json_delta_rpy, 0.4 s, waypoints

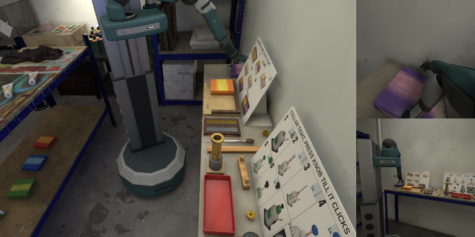R 108 690 42, -30 18 -94, 53 85 0, 96, tips 15 -35 107, 21 128 108, 4 129 109. Base. Camera 1214 -153 735, -73 25 -64, 37 93 -6

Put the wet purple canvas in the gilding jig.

{"arm": {"position": {"x": 0.3, "y": -0.7, "z": -13.3}, "rotation": {"roll": 0.1, "pitch": 0.0, "yaw": 0.0}, "thumb": {"thumb_x": 0.0, "thumb_y": -0.1, "thumb_z": -0.1}, "middle": {"middle_x": 0.0, "middle_y": 0.0, "middle_z": -0.1}}}
